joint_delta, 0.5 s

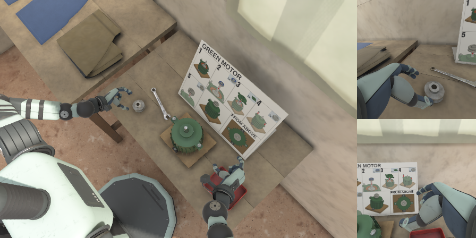R joints 135 59 14 129 -5 30 -12, 498 -203 233, 31 68 -67, 91 -42 0, 48, tips 12 -2 103, 12 81 104, 6 36 62, -8 34 55. L joints 152 116 -20 124 -17 39 -68, 405 296 61, 45 -47 -76, -72 -69 0, 62, tips 13 -2 105, 20 -77 106, 5 -77 105, -8 -34 56. Torso joints 767. Base. Camera 318 -271 1136, 17 30 -94, 75 -66 -8

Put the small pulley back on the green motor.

R500500500500500500500501t500500500i500500499m500500500r500500500 L540546471470503497465499t500500500i500500500m500500500r499500500 B500500500
